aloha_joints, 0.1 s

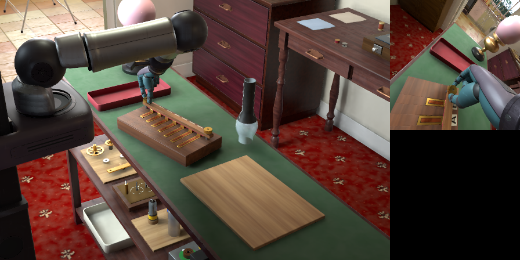R joints 18 82 60 91 -62 27 -30, 498 291 82, -1 -2 -100, 10 99 -2, 9, tips 14 29 124, 15 63 125, 7 44 64, -9 41 57, -21 41 52. Torso joints 803. Base. Camera -312 -1161 940, 49 71 -51, 83 -56 2
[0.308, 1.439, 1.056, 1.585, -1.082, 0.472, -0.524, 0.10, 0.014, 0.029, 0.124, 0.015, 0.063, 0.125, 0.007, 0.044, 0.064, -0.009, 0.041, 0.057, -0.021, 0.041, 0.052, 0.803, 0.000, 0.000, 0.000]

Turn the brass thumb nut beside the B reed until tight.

[0.138, 1.211, 0.748, 1.677, -1.148, 0.133, -0.013, 0.00, 0.017, 0.044, 0.120, 0.017, 0.050, 0.121, 0.007, 0.045, 0.063, -0.010, 0.042, 0.056, -0.021, 0.041, 0.051, 0.803, 0.000, 0.000, 0.000]
